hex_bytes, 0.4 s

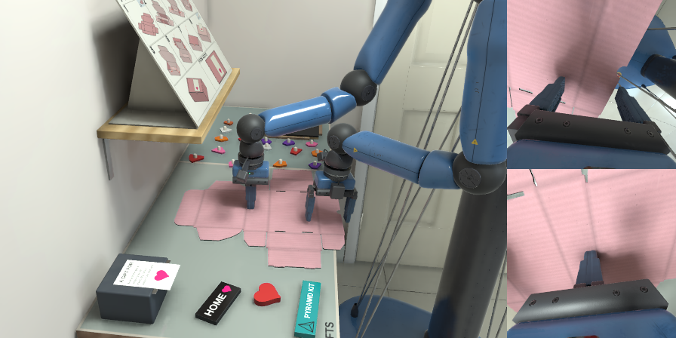R -2 688 1104, 0 100 0, -100 0 6, 0. L 201 685 1038, -8 100 0, 99 8 8, 94. Base. Camera 704, 0 47 88, 100 -1 0

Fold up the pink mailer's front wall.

7FA807860800800800FF381677C8438367FA8000007FC7FE800
